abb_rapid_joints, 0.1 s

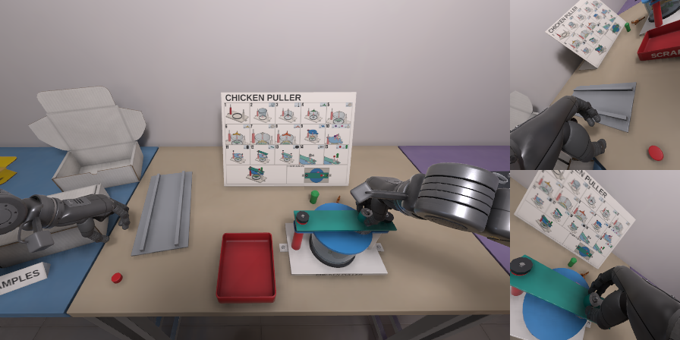R joints 75 63 -69 136 -129 87 -110, 404 -218 149, 6 -1 -100, 100 -2 6, 19, tips 15 29 124, 24 64 125, 6 63 125, -10 42 56, -22 42 51. L joints 76 98 -89 120 93 -38 -12, 360 386 75, 4 -2 -100, -86 50 -5, 31, tips 15 -24 124, 23 -70 125, 6 -70 125, -10 -40 66, -22 -39 60. Torso joints 326. Base. Camera 84 8 546, 75 6 -66, 8 -100 0
T_ROB_R: MoveAbsJ [75.0,62.9,-69.1,136.0,-128.7,87.0,-109.5], vmax, fine, tool0;
T_ROB_R: g_MoveTo 19.1;
T_ROB_R: Set_thumb [14.9,29.5,124.2];
T_ROB_R: Set_index [24.1,63.8,125.4];
T_ROB_R: Set_middle [6.0,63.4,125.5];
T_ROB_R: Set_ring [-10.3,41.9,56.3];
T_ROB_R: Set_little [-21.8,41.6,51.2];
T_ROB_L: MoveAbsJ [76.0,98.2,-88.8,120.2,92.6,-37.7,-12.0], vmax, fine, tool0;
T_ROB_L: g_MoveTo 31.3;
T_ROB_L: Set_thumb [15.2,-23.5,124.3];
T_ROB_L: Set_index [23.4,-69.7,125.2];
T_ROB_L: Set_middle [6.0,-70.0,124.9];
T_ROB_L: Set_ring [-9.8,-40.1,65.9];
T_ROB_L: Set_little [-21.7,-38.9,59.9];
Set_torso [325.9];
Set_base [0.0,0.0,0.0];

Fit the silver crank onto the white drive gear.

T_ROB_R: MoveAbsJ [75.1,62.9,-69.1,135.9,-128.5,86.9,-109.7], vmax, fine, tool0;
T_ROB_R: g_MoveTo 20.6;
T_ROB_R: Set_thumb [15.0,29.1,124.0];
T_ROB_R: Set_index [23.5,65.3,125.3];
T_ROB_R: Set_middle [6.6,64.9,125.5];
T_ROB_R: Set_ring [-10.5,42.1,56.0];
T_ROB_R: Set_little [-21.1,40.7,51.8];
T_ROB_L: g_MoveTo 31.0;
T_ROB_L: Set_thumb [15.0,-23.5,124.3];
T_ROB_L: Set_index [23.4,-69.8,125.3];
T_ROB_L: Set_middle [6.0,-70.1,124.9];
T_ROB_L: Set_ring [-9.9,-40.2,66.0];
T_ROB_L: Set_little [-21.5,-38.9,59.9];
